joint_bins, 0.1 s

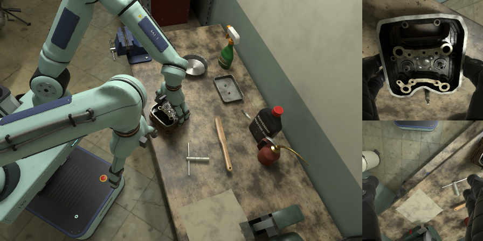R joints -31 39 22 66 -64 114 -75, 525 93 328, 0 0 -100, 0 100 0, 152, tips 0 -92 177, 15 90 178, -15 90 178. L joints 31 16 13 114 -46 57 -32, 478 431 72, 0 0 -100, -95 31 0, 126, tips 0 76 177, 15 -72 179, -15 -74 179. Torso joints 503. Camera 714 -98 988, -16 48 -86, 89 46 9

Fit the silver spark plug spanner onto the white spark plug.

128 128 128 128 128 128 128 255 128 128 128 128 128 128 128 128 128 128 128 128 128 128 129 128 190 128 142 126 128 118 127 128 118 127 128
